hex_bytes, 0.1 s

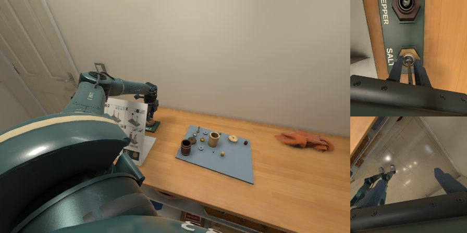R 636 188 -239, 0 100 0, 68 0 -73, 110. L -163 496 646, -14 99 8, 52 0 85, 25. Base. Head 47 37. Camera 1442, 0 60 80, 100 0 0

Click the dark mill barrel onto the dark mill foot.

8008008008008008000008088007CD800800800C4A800800800800800
